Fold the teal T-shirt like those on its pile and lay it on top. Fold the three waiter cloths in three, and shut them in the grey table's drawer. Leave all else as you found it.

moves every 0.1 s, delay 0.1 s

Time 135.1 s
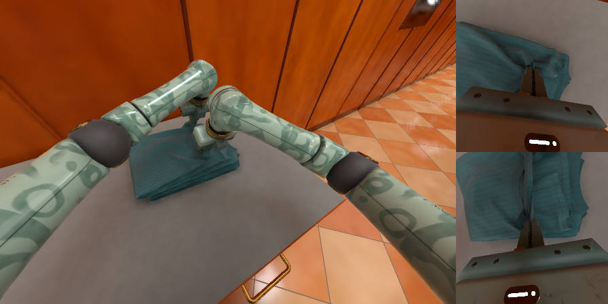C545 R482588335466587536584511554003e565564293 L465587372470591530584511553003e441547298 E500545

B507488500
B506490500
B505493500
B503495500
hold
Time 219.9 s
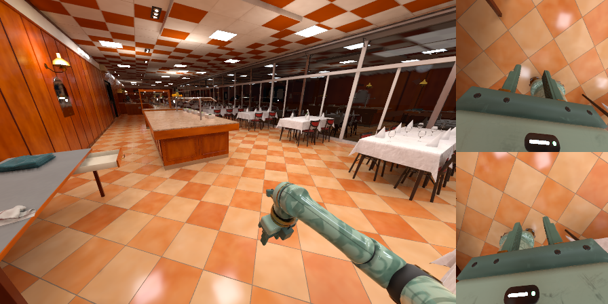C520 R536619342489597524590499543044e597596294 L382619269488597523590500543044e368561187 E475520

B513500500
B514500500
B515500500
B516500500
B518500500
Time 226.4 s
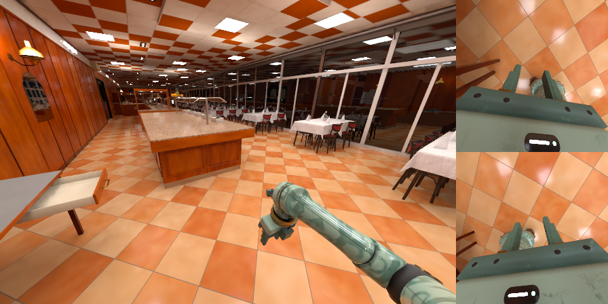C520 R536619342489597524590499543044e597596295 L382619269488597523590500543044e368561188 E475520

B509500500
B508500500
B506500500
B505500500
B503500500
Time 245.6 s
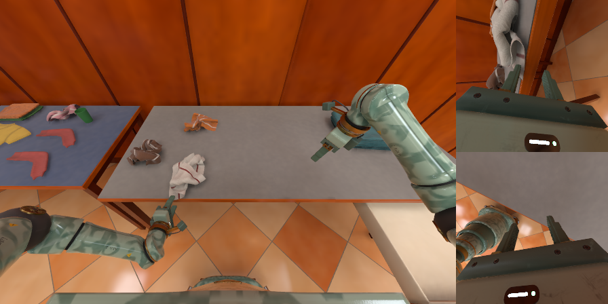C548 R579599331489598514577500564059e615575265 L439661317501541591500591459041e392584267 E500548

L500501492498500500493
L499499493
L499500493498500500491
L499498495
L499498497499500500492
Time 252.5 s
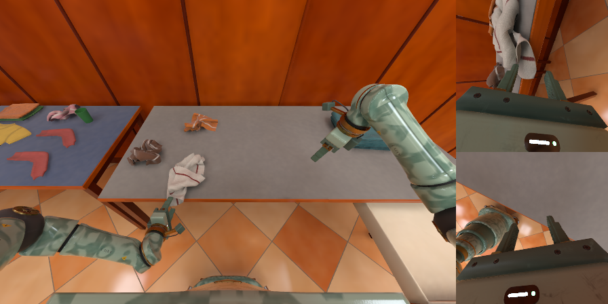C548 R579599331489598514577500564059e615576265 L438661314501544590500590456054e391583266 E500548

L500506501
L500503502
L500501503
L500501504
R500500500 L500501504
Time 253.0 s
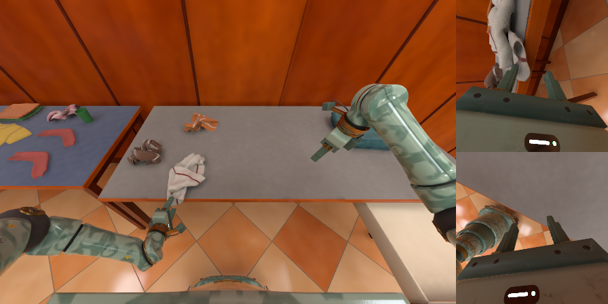C548 R579599331489598514577500564059e615576265 L438663315501543590500590457054e392584267 E500548

L500501504
L500501505
L500501505
L500501505
L500501504
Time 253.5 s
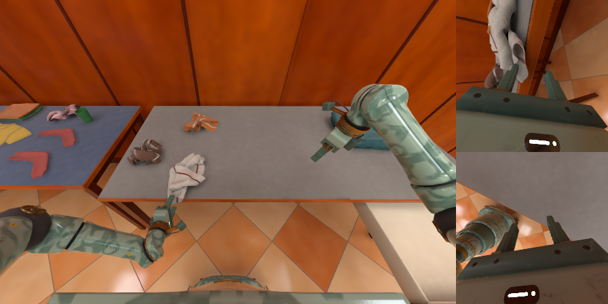C548 R579599331489598514577500564059e615576265 L438663317501543590500590457054e392583267 E500548

L500501504499500500497
L500498503500500500500
L500495501501500500497
L500492501502500500500
L500492498503500500497
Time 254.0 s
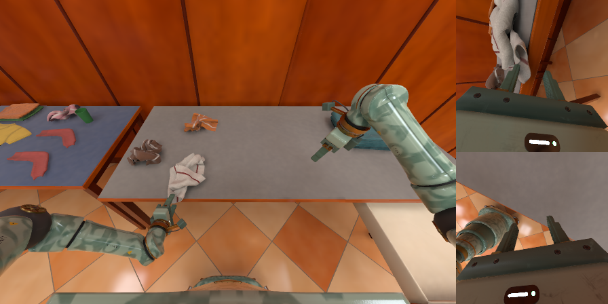C548 R579599331489598513577500564059e615576265 L438661318501542591500591458049e392583267 E500548

L500493494504500500500e499502498
L499495491505500500500e500504496
L500497491504500500500
L500498491503500500500
L500499494
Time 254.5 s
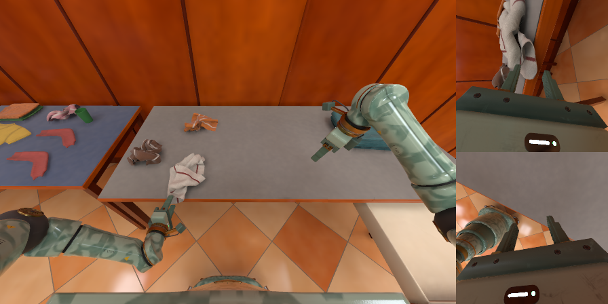C548 R579599331489598514577500564059e615575265 L439659315501536593500593464046e391585265 E500548

L499500497501500500500
hold
L500499500
hold
L501500501502500500500
L501500502504500500500
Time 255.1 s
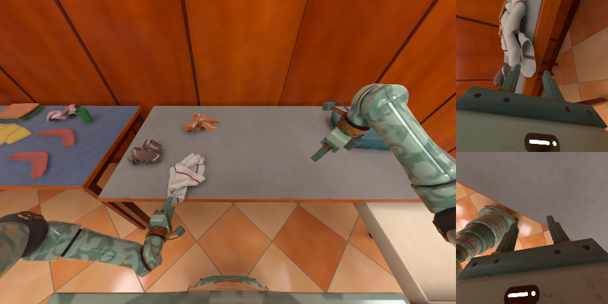C548 R579599331489598514577500564059e615575265 L438659314501534594500594466046e391585264 E500548

L501500503506500500500
L501500503507500500500
L501501503507500500500
L501500503507500499500
L501500502506500499500
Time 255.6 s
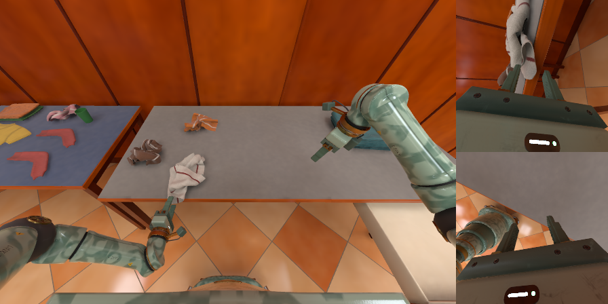C548 R579599331489598514577500564059e615575265 L439659316501524597500597476046e395589263 E500548

L501500502505500500492
L501499501
L500497500501500500493
L500495499
L500495499500500500492
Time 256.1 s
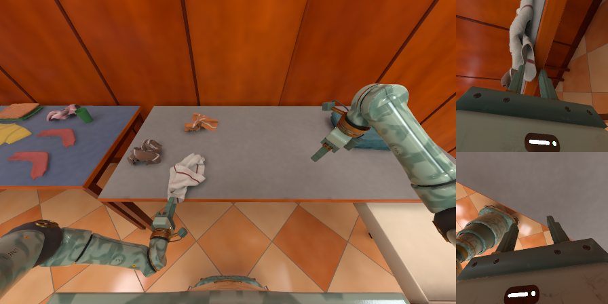C548 R579599331489598514577500564059e615575265 L439658317501518598500598482031e395591262 E500548

L499496499
L499497499500500500490
hold
L501499498500500500494
L500501498500500500494
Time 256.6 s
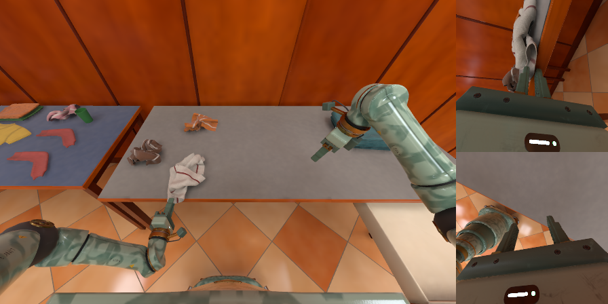C548 R579599331489598514577500564059e615575265 L439657316501518598500598482003e394590262 E500548

L500502498500500500495
hold
hold
hold
L500503499499500500500
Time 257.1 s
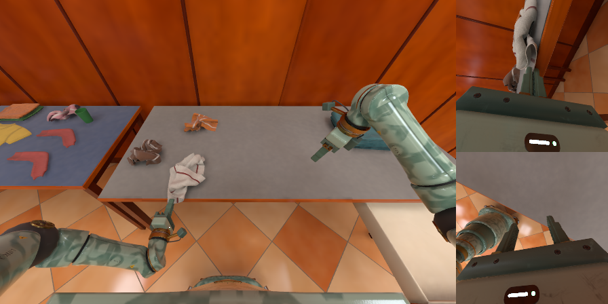C548 R579599331489598514577500564059e615576265 L439657316501517599500599483002e395590262 E500548

hold
hold
hold
hold
L500497498498500500500e498495504
L500491498497500500500
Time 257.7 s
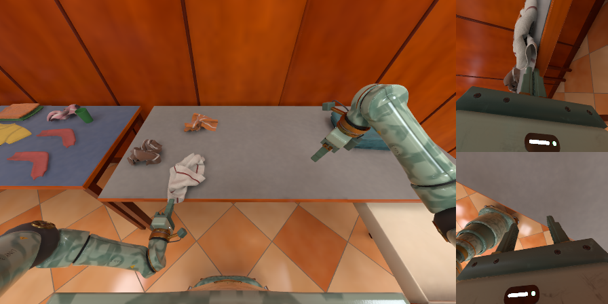C548 R579599331489598514577500564059e615576265 L439657316501517599500599483002e395590262 E500548

L501485499
L501483499498500500500
L501482500498500500500
L501481500498500500500
L501479502498500500500
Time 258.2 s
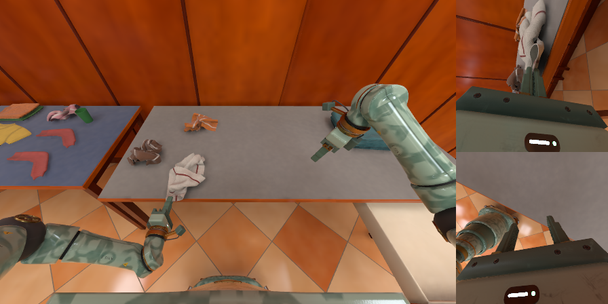C548 R579599331489598514577500564059e615576265 L440648315500522598500598478002e389584263 E500548

L501478503497500500500
L501477505497500500500e490484506
L501476506497500500500e491483506
L501475507497500500500e491482505
L502473508497500500500e491482504
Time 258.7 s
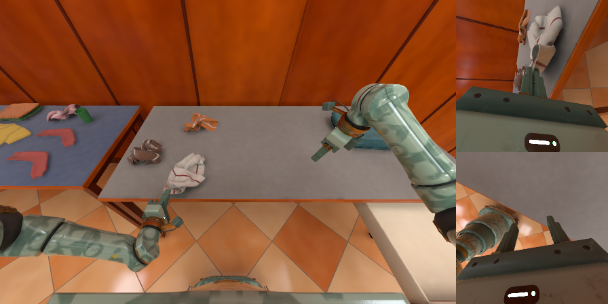C548 R579599331489598514577500564059e615575265 L440636318500527596500596473002e384576265 E500548

L502473509497500500500e491482504
L502472510497500500500e492481504
L502471510498501500500
L503471510498502500500
L504470512499503500500
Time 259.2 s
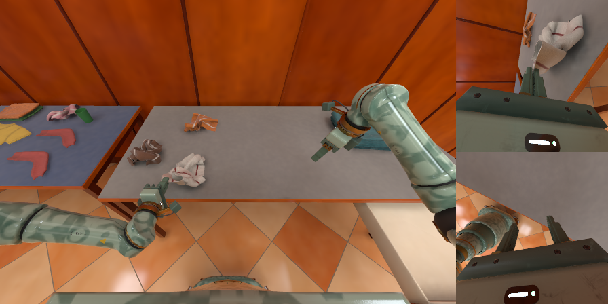C548 R579599331489598514577500564059e615575265 L442621323502532595499595468002e380566267 E500548

L505469513499503500500
L504469514499503500500
L505468514499503500500e495477504
L506467515499503500500e495476505
L507467515499503501500e497478505
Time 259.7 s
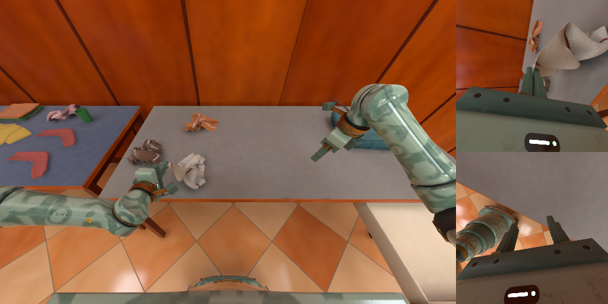C548 R579599331489598514577500564059e615576265 L444605331507533594498594467002e377555268 E500548

L507468516498503501500e498480504
L507467516498503500500e499479504
L508467515499503500500e499479504
L509467515499504500500
L510468514499504500500
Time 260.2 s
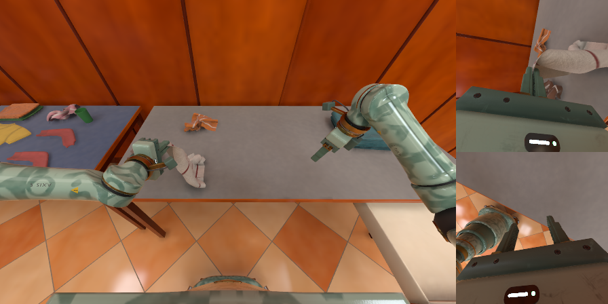C548 R579599331489598514577500564059e615576265 L449589339512536593495593465002e376544270 E500548

L510468514499503500500
L510469512498503500500
L510470511498504500500
L512470510498504501500e505478506
L513471510498504501500e507478507
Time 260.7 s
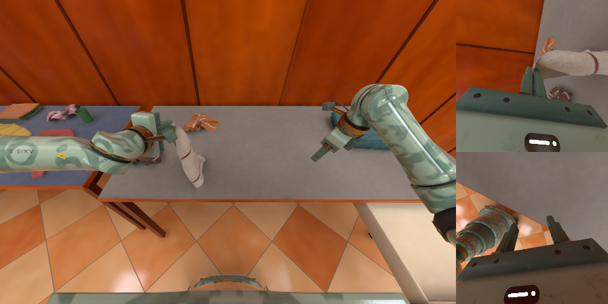C548 R579599331489598514577500564059e615576265 L454573345518538590492592462002e378535273 E500548

L515471510498504501500e507479507
L515472509498504501500e508481507
L517473508498504501500e510479508
L518473509498504501500
L518474508498504500500
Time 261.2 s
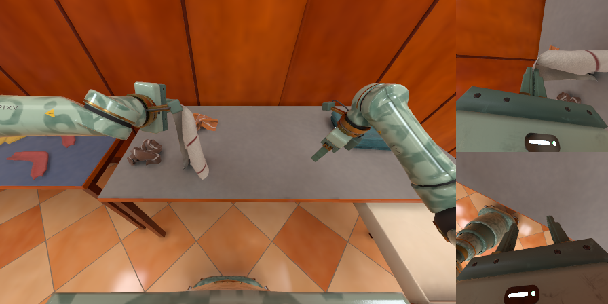C548 R579599331489598514577500564059e615576265 L462559350524542587488591460002e383524277 E500548

L518476507498504500500
L519476507498504501500
L519477506498504501500
L520477506498503501500
L519479505499503500500
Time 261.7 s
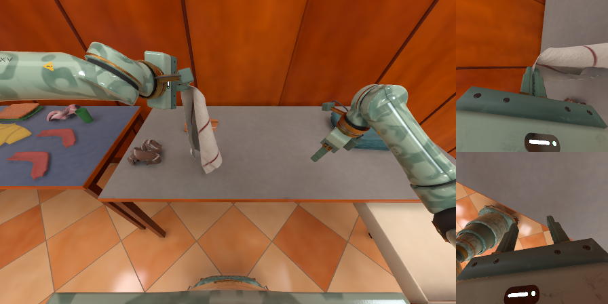C548 R579599331489598514577500564059e615576265 L472547354529546584485589457002e390515281 E500548

L519481505499503500500
L518481504499503500500
L518482504498503501500
L517483504498503501500
L517484503499503501500
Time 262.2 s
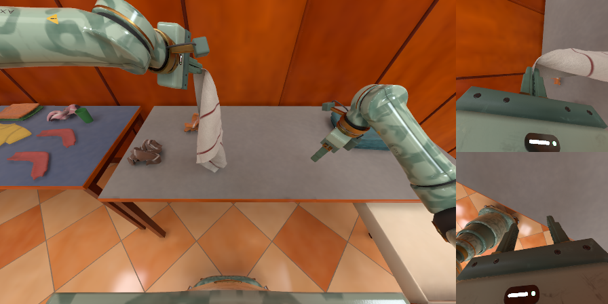C548 R579599331489598514577500564059e615576265 L482537357533548581482588456002e397509284 E500548

L515485503499503500500
L514486502499502500500e513489502
L514488502499502500500e513489502
L513489502499502501500
L511490501
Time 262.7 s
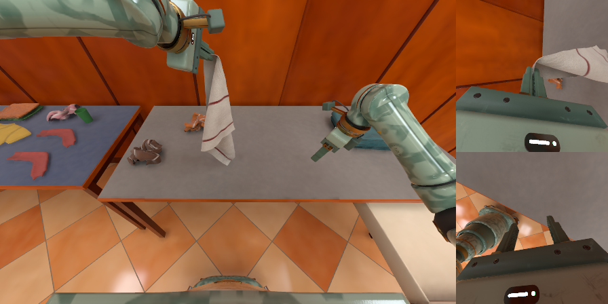C548 R579599331489598514577500564059e615575265 L490530359537550579479587455002e404503285 E500548

L507494500500501500500
L502497500
hold
hold
hold
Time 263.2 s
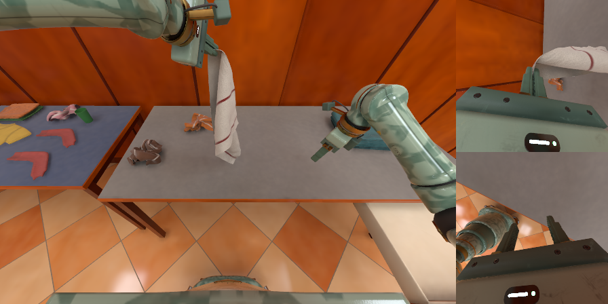C548 R579599331489598514577500564059e615576265 L491529359537550578479587455002e405503286 E500548

hold
hold
hold
hold
hold
